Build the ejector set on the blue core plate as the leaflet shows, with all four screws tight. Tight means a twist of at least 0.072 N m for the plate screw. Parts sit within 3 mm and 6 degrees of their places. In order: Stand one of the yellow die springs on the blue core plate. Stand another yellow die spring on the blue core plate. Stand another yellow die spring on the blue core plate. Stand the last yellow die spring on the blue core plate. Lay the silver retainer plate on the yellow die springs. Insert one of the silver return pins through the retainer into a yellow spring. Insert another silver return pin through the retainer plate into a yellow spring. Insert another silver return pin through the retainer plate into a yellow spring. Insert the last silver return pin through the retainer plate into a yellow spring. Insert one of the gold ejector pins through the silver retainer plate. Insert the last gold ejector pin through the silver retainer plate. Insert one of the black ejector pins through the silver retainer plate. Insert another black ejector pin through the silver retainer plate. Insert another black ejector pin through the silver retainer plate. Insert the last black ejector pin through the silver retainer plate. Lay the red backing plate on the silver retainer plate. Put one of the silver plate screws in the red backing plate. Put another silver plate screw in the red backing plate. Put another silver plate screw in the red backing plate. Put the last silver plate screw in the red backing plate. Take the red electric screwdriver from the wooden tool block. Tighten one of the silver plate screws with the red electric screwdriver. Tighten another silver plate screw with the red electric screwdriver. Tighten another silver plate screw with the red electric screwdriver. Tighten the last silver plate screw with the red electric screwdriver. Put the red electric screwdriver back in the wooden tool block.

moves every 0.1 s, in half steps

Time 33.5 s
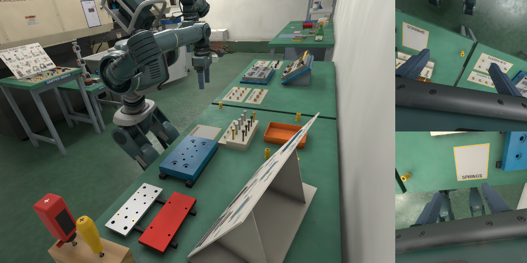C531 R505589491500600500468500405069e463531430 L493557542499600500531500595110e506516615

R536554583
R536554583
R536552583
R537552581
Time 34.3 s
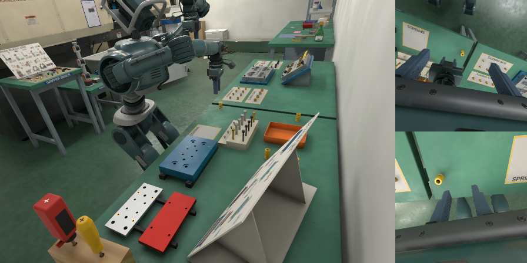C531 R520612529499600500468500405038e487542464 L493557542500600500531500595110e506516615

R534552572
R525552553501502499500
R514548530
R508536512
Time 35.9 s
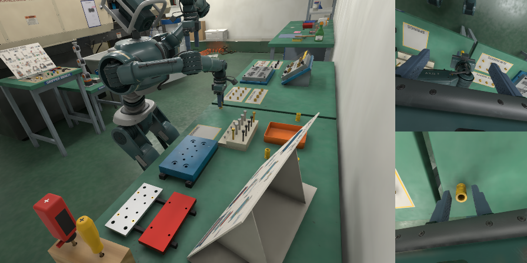C531 R525637541500600500468500405038e492558478 L493557542499600500531500595110e506516615

hold
hold
R500500500500500500475
hold
hold
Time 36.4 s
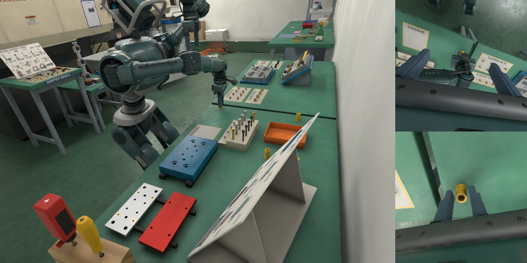C531 R525637541500600500468500405024e492558478 L493557542499600500531500595110e506516615

hold
hold
hold
R500490500
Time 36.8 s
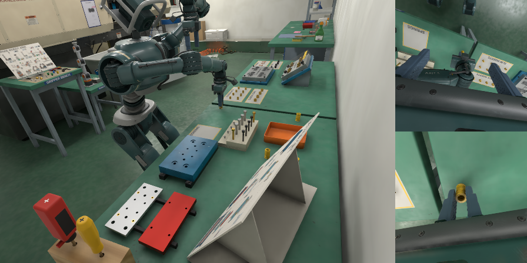C531 R525637541500600500468500405018e492558478 L493557542499600500531500595110e506516615

R499472499
R497446491
R491422481
R485420460e485442454
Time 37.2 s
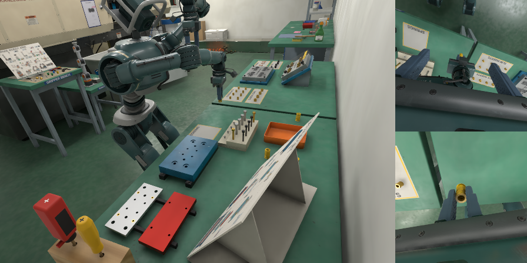C531 R523623538500600500468501405018e491551475 L493557542499600500531500595110e506516615

R474436434
R466460417
R464482408
R464494402499500501500
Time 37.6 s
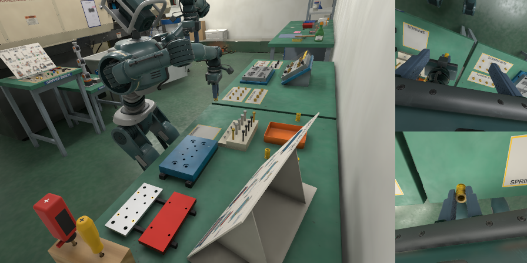C531 R516616520501600501468501405018e485542457 L493557542499600500531500595110e506516615

R463498401
R463498401
R463498401e442490417
R461498402
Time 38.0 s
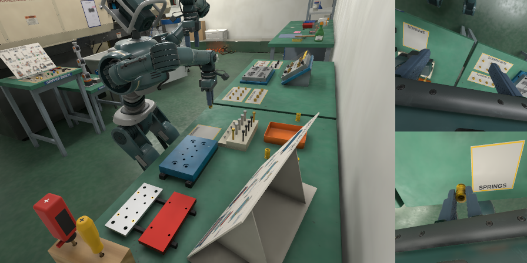C531 R508615498500600500468500405018e474541437 L493557542499600500531500595110e506516615

R461498402
R463498404
R463498401e419506433
R463498404e415506440
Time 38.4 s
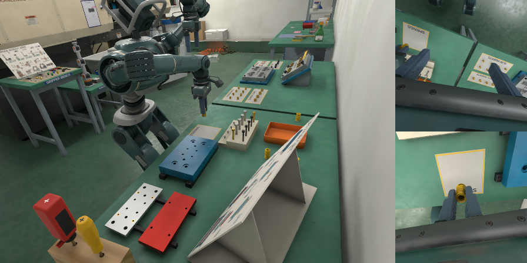C531 R500614476500600500468500405018e457542420 L493558542499600500531500595110e506516615

R463498404e411512446
R463496404e408520451
R463496404500500500500e405522460
R465500410e411524468
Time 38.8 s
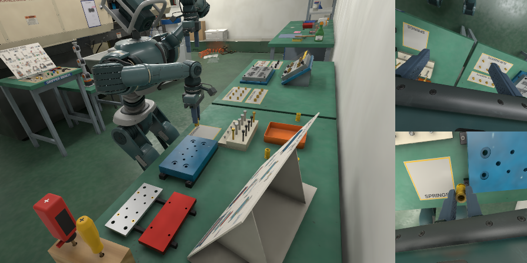C531 R492614454501600501467501405018e436546409 L493558542499600500531500595110e506516615

R469506420e426522479
R477516440
R490524468
R498530489
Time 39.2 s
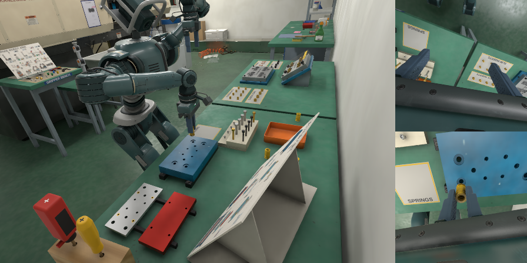C531 R488618444500600500468500405018e424550405 L493557542499600500531500595110e506516615

R500528497
R500520500
hold
hold
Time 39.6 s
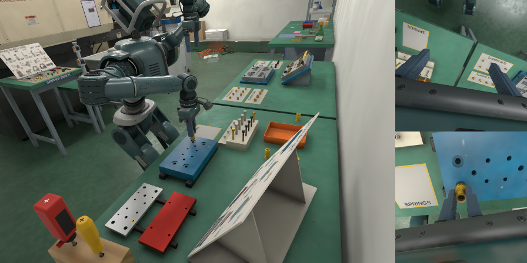C531 R488621443500600500467500405018e425552405 L493557542499600500531500595110e506516615

R500500500
hold
R499504501
R498510504
R500514503
R500510500
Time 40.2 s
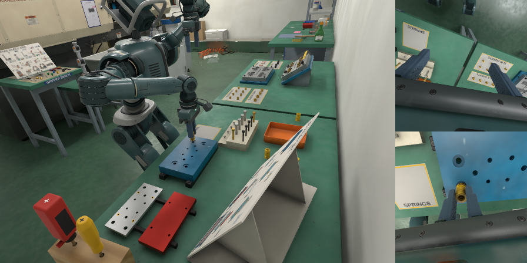C531 R487623444500600500468500405018e425552405 L493557542499600500531500595110e506516615

R501506499
R503506497
R501508499
R500508500
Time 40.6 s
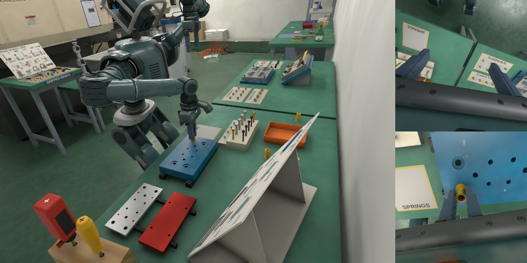C531 R488625444500600500468500405018e425553405 L493557542499600500531500595110e506516615

R500506500
hold
hold
R500502500500500500511
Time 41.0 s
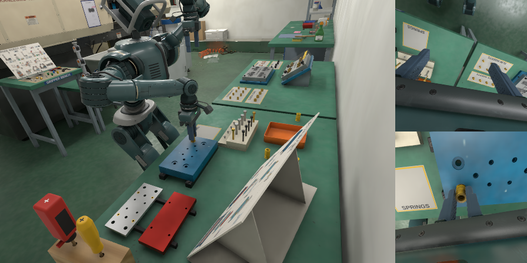C531 R488625444500600500468500405019e426553405 L493557542499600500531500595110e506516615

hold
hold
hold
R500490500
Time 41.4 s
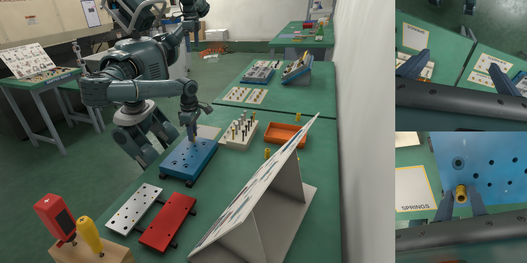C531 R488625444500600500468500405029e426553405 L493557542499600500531500595110e506516615

R500474500
R500456500
R500442500
R500444500
